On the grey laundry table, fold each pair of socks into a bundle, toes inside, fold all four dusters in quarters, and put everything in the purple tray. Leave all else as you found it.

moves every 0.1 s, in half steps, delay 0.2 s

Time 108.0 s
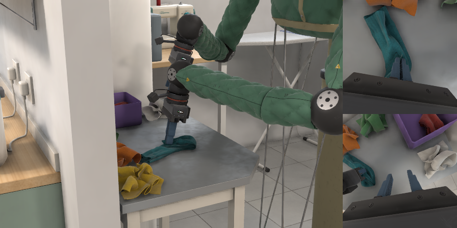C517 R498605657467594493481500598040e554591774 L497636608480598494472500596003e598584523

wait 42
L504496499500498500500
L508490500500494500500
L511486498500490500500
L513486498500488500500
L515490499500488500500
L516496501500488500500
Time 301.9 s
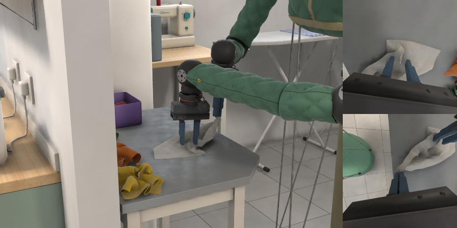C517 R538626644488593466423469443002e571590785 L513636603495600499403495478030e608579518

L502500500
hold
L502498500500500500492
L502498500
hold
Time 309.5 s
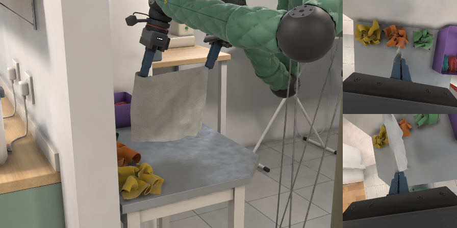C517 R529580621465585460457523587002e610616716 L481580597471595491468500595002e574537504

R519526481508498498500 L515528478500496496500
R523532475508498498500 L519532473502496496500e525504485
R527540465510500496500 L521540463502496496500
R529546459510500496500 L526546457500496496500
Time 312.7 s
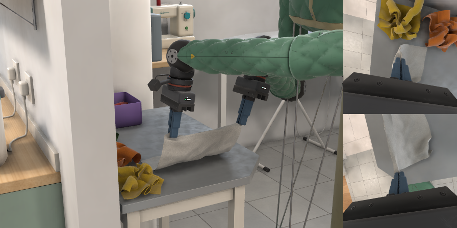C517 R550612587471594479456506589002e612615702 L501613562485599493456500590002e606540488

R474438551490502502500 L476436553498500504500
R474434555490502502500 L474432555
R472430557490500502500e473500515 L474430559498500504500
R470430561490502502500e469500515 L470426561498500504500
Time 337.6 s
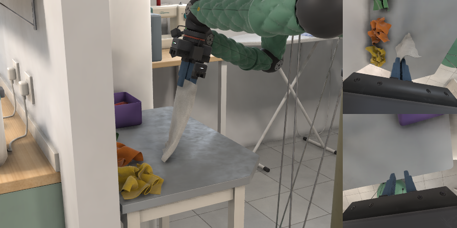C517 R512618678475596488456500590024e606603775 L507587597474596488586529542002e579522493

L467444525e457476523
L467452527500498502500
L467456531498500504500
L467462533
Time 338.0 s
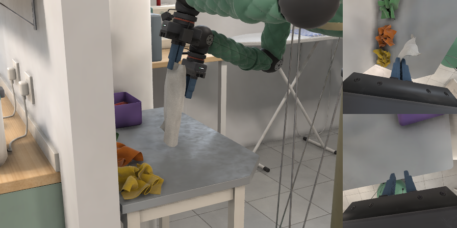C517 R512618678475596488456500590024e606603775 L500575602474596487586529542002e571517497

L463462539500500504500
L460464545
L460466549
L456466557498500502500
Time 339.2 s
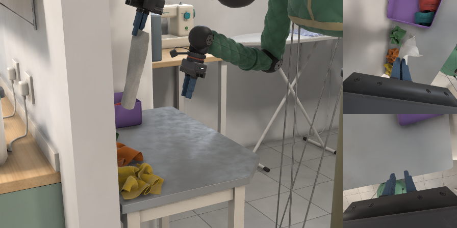C517 R512618678475596488456500590024e606603775 L472556634470594485584533542002e539510527

L466494551500500504500
L466496551e468494559
L466498553
L466498553500500502500
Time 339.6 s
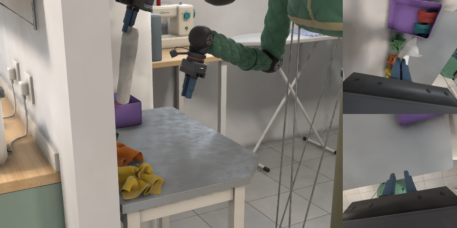C517 R512618678475596488456500590024e606603775 L463555646469594485584534542002e532510540

L468498553
L470498551498500504500
L470498547
L472498543
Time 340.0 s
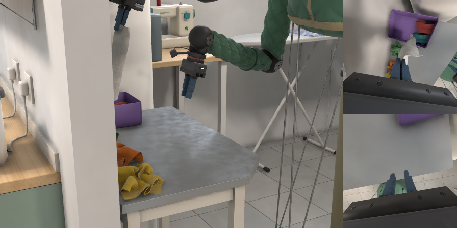C517 R512618678475596488456500590024e606603775 L455555658469594484584535542002e526509552

L477498539
L481498535500502504500
L483500527e489496538
L485502524e491500536
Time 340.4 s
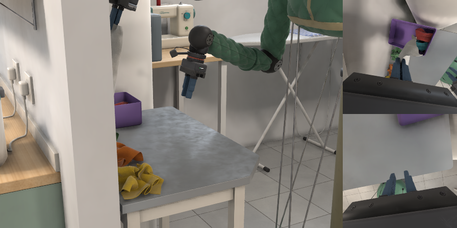C517 R512618678475596488456500590024e606603775 L448555668468593483583536541002e522508563

L487506520e491502536
L491508516
L494508510
L498504504
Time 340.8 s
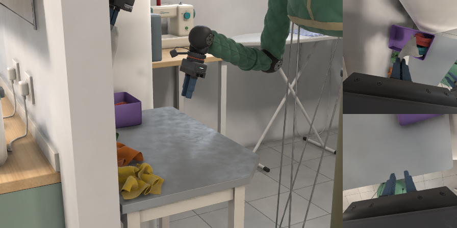C517 R512618678475596488456500590024e606603775 L444557674466593483583537541002e520508570

hold
hold
hold
hold
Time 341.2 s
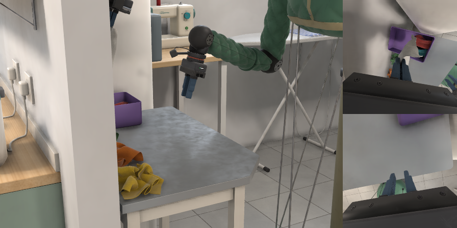C517 R512618678475596488456500590024e606603774 L443558675466593484583538541002e520508572

hold
L504496496
hold
hold
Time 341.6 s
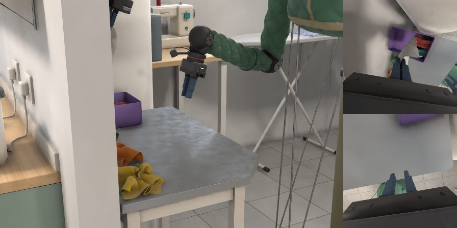C517 R512618678475596488456500590024e606603774 L443558675466593484583538541002e520508572

hold
hold
hold
hold
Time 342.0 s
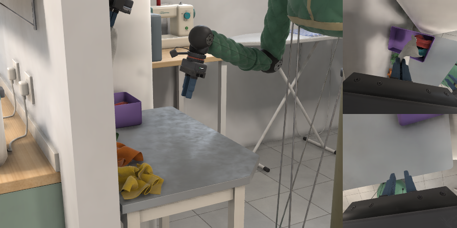C517 R512618678475596488456500590024e606603774 L443558675466593484583538541002e520508571

hold
hold
L504506496
L506516496500500502500
L506526494
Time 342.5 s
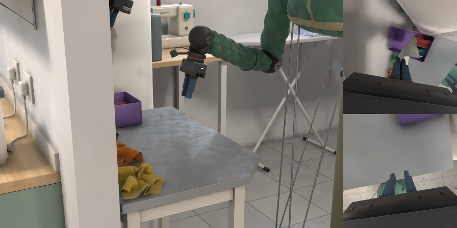C517 R512618678475596488456500590024e606603774 L443558675466593484583538541002e520508571

L506530494498500502500
L508532494498498504500
L508532496
L506532496500500502500
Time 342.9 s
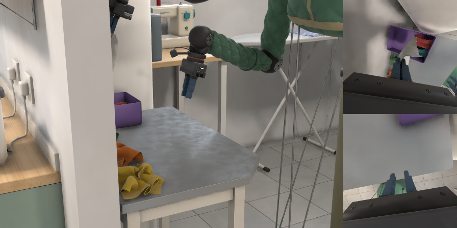C517 R512618678475596488456500590024e606603774 L444564674465592483583539541002e521511571

L504528496500502502500
L500522494498500504500
L494516494498500504500
L486514492498500504500
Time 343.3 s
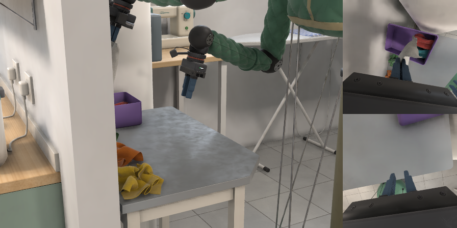C517 R512618678475596488456500590024e606603774 L445571674464592482582540541002e522515571

L480512487
L476512485500500504500e498500510
L475512483500500504500
L474512485498500504500
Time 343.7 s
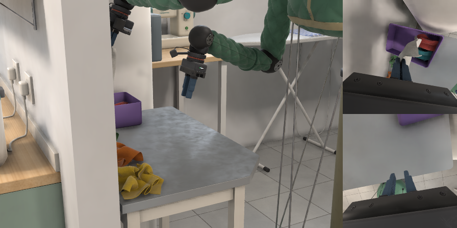C517 R512618678475596488456500590024e606603774 L442575672462590481581543540002e522517571

L474516485498500504500
L476518485498500506500
L476522485
L476524485498500504500
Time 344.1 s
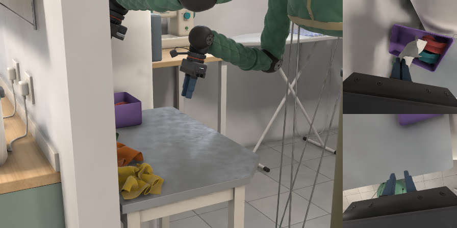C517 R512618678475596488456500590024e606603775 L435579669460589480580545540002e522517572

L476528485498500506500
L476530487498500506500
L476530487498500506500
L478524487
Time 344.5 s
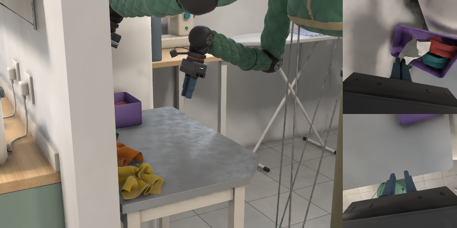C517 R512618678475596488456500590024e606603775 L430584666458588479579547539002e522519573

L482524487498500506500
L486520490
L490514492498500504500e499506516
L496504496e498500514
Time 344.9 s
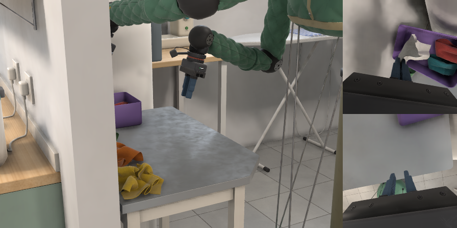C517 R512618678475596488456500590024e606603775 L424592663454586477577551538002e523522575

L500498498500500502500
hold
hold
hold
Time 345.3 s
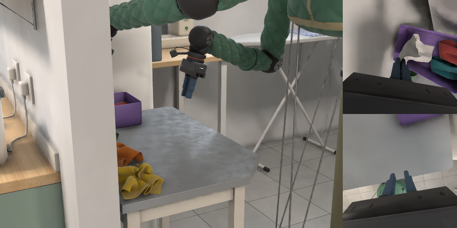C517 R512618678475596488456500590024e606603775 L422594663453585476576553538002e523522576

hold
hold
hold
hold
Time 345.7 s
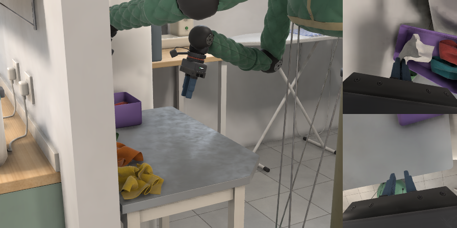C517 R512618678475596488456500590024e606603775 L422594663453585476576553538002e523522576

L508484502502500498500
L516470505502500496500
L520460505502500494500
L522454507504500492500
L522450509504500492500
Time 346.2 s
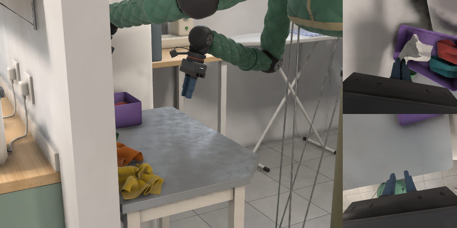C517 R512618678475596488456500590024e606603775 L423592663454586477577551538002e522521575

L524450511502500494500
L524450511502500494500e494480504
L526450511504500494500e494480502
L528450511504500494500
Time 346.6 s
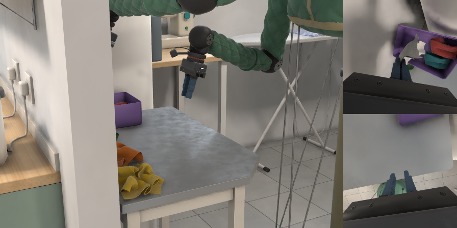C517 R512618678475596488456500590024e606603775 L428582665459589479579546539002e522518573

L530456511502500492500
L530460511502500492500
L532462513504500492500
L534462513504500492500
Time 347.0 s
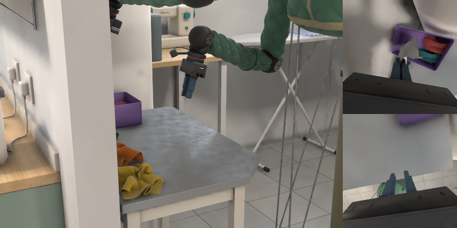C517 R512618678475596488456500590024e606603775 L433573668463591482582541540002e521513571

L536466513504500490500
L534474513504500490500
L534480513504500492500
L535490515504500494500
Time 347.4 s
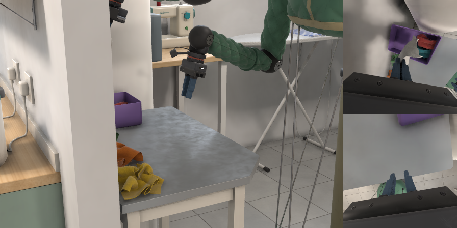C517 R512618678475596488456500590024e606603775 L440565671469594485584535541002e521512570

L535496515504500494500e500506508
L535500515502500494500
L535500515502500494500
L535504515502500494500
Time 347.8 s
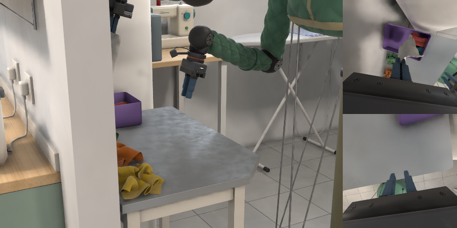C517 R512618678475596488456500590024e606603775 L446563674473595487586530542002e521513570

L534502513502500494500
L532502511504500494500
L528502509504500494500
L524502509502500494500
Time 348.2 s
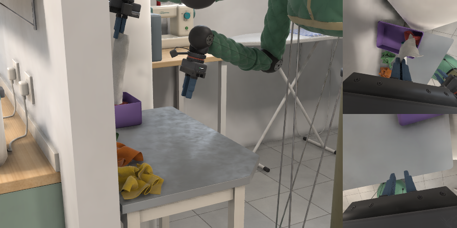C517 R512618678475596488456500590024e606603775 L453564678477597489587526543002e522515571

L520500507502500496500
L512500504
hold
L502496498500500498500
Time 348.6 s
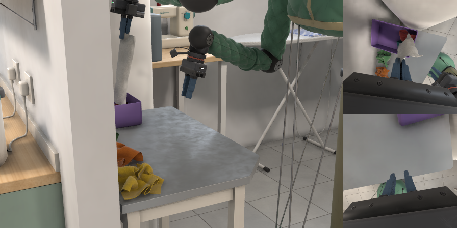C517 R512618678475596488456500590024e606603774 L458565680481598491588521543002e522517571

hold
L504496498
hold
hold
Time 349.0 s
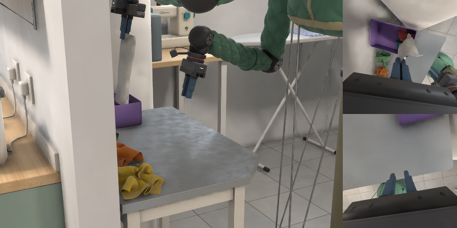C517 R512618678475596488456500590024e606603774 L458566680482598491588520543002e522517571

hold
hold
hold
hold
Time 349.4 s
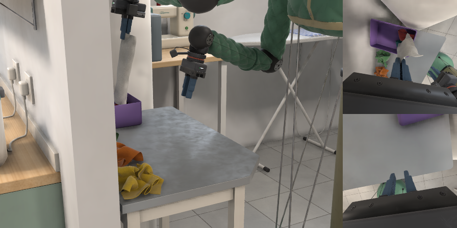C517 R512618678475596488456500590024e606603775 L458566680482598491588520543002e522517571

hold
hold
hold
hold
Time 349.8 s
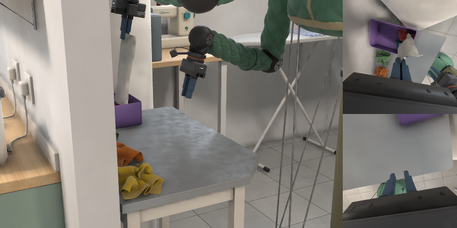C517 R512618678475596488456500590024e606603775 L458566680482598491588520543002e522517571

hold
hold
hold
hold
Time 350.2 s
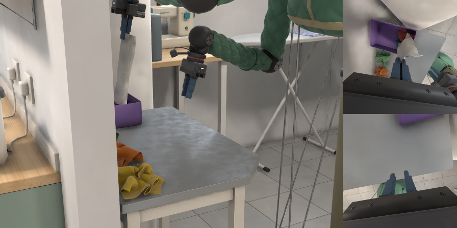C517 R512618678475596488456500590024e606603775 L458566680482598491588520543002e522517571

hold
L500508498500500502500
L498518496498500504500
L494526494498500506500
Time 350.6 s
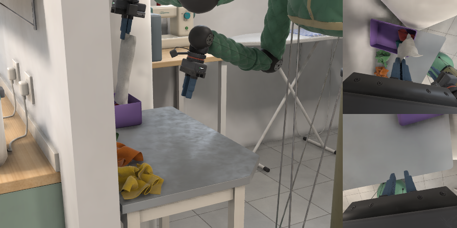C517 R512618678475596488456500590024e606603775 L458566680482598491588520543002e522517571

L492524494
L490522492498500504500
L486518490498500506500
L480516487498500508500e498498506
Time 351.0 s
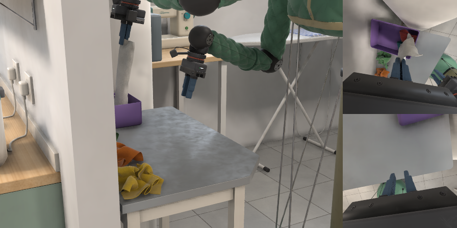C517 R512618678475596488456500590024e606603774 L457571679479597490587524543002e523519571

L478516485498500508500
L474512485498500506500
L472514485496500506500
L471512483496500508500
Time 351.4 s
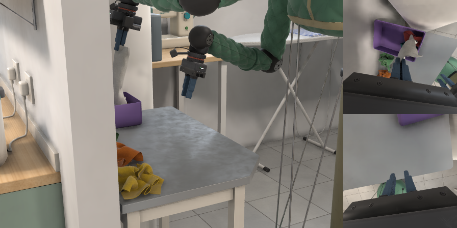C517 R512618678475596488456500590024e606603775 L452575677474596488586529542002e523519571

L473510483498500508500
L471508483498500508500
L471508483498500508500
L471506483496500508500
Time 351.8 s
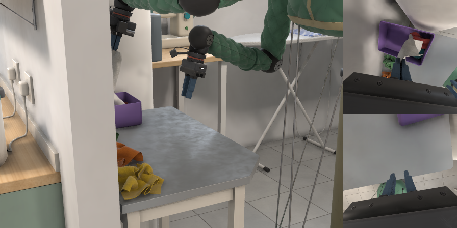C517 R512618678475596488456500590024e606603775 L445579674470594485584534542002e523519571

L469506481496500508500
L469506481498500508500
L469506481498500508500e496498512
L471506481496500508500e496494512
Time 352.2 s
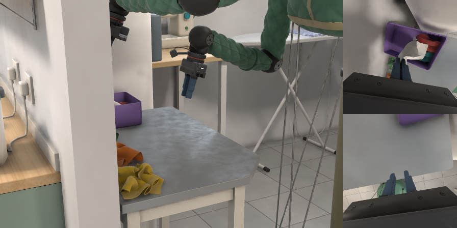C517 R512618678475596488456500590024e606603775 L438581670465592483582539541002e523519572

L471504483496500508500
L469508483496500508500
L469512483496500508500
L469516483498500508500
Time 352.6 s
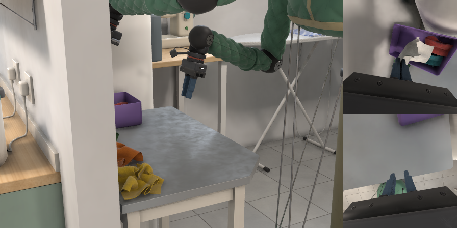C517 R512618678475596488456500590024e606603775 L431583667460590480580544540002e522518572

L469516483498500510500
L471514481496500510500
L473512483496500508500
L478510485498500508500
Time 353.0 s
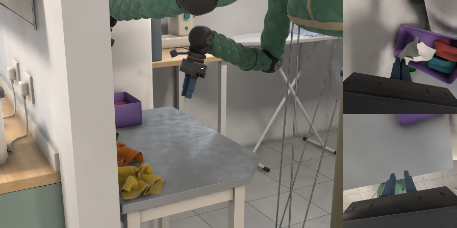C517 R512618678475596488456500590024e606603775 L423587663455587478578550539002e522519574

L484508489498500508500
hold
L500496498
hold
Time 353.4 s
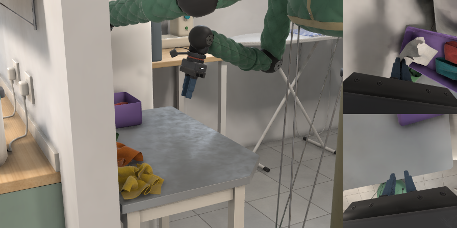C517 R512618678475596488456500590024e606603775 L418591660451584476575555537002e522520576

hold
hold
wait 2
L504496498498500502500
hold
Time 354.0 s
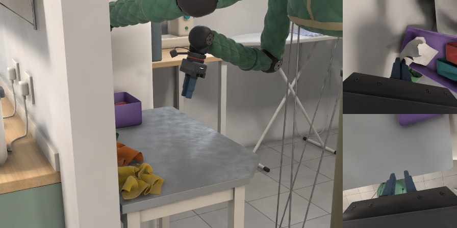C517 R512618678475596488456500590024e606603775 L417591660450583476574555537002e522520576

L506490500500500498500
L512480502504500494500e496492506
L518470507504500494500
L524464509504500492500
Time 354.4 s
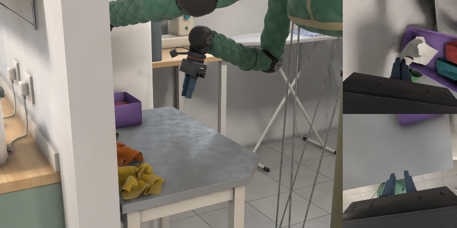C517 R512618678475596488456500590024e606603775 L418590660450583475575555537002e522520576

L526460511504500492500
L528454511504500492500
L530452511504500492500
L530452511504500490500
